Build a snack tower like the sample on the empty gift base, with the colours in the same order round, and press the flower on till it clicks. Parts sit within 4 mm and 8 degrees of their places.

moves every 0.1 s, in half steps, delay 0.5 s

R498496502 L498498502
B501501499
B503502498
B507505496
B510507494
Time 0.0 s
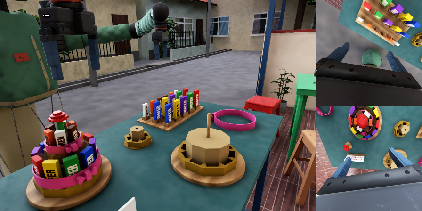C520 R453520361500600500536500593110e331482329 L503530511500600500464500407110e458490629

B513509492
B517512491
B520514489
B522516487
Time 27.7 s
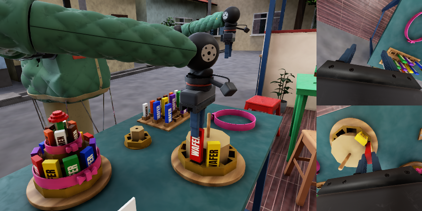C520 R523566369500600499438499422015e401488345 L599535535500600500452500413074e537497644

R496508500
R498506500
R498506498
R498508498
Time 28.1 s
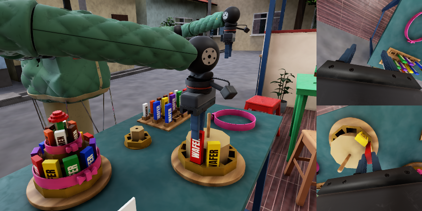C520 R524569369500600499438499422015e401489345 L599535535500600500452500413074e537497644

R498508500
R496508500
R496506500
R496508500
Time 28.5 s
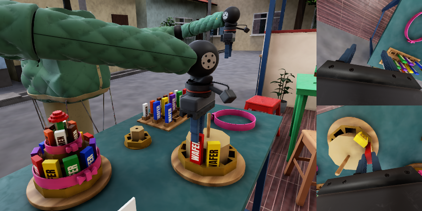C520 R524571369499600499438499422015e401490345 L599535535500600500452500413074e537497644

R498508500
R498508500
R498504500
hold
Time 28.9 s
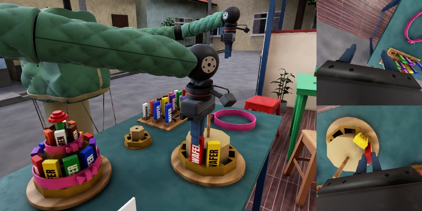C520 R524573369500600499438499422015e401491345 L599535535500600500452500413074e537497644

R498498500
hold
hold
hold
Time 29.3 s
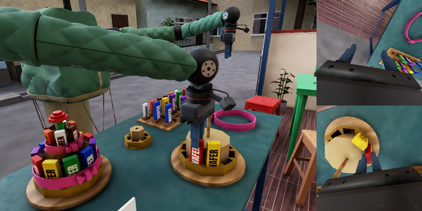C520 R524575369500600499438499422015e402492345 L599535535500600500452500413074e537497644

hold
hold
R498498500502500498511
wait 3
R496490498
R496476498
R496462500500496500500
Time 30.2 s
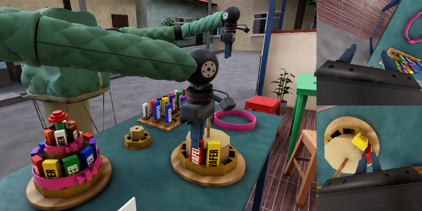C520 R524575369500600500438500422023e401492345 L599535535500600500451500413074e537497644

R497454506500490500500
R498454516500484500508
R499464530500480500500
R499478548500474500500
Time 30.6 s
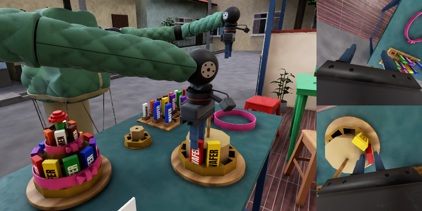C520 R524574369500600500438500422026e401492344 L599535535500600500452500413074e537497644

R500490568500470500500
R501494580500468500500
R500496591500464500500e544500519
R501496595500462500500e547498521
